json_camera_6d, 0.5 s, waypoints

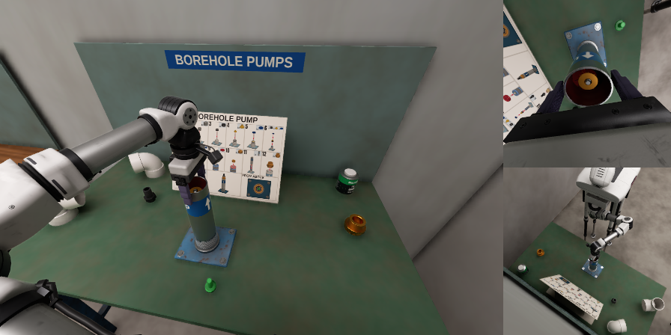R -161 61 551, -1 80 60, -19 58 -79, 84. Base. Head 5 36. Camera 647, 0 -81 -59
{"arm": {"position": [-0.161, 0.061, 0.551], "rotation": [0.982, 0.121, -0.148, -0.191, 0.584, -0.789], "gripper": 0.084}, "base": [0.000, 0.000, 0.000], "head": [0.088, 0.630]}

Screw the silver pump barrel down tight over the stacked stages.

{"arm": {"position": [-0.161, 0.061, 0.550], "rotation": [0.616, -0.465, 0.636, 0.787, 0.370, -0.493], "gripper": 0.084}, "base": [0.000, 0.000, 0.000], "head": [0.088, 0.630]}
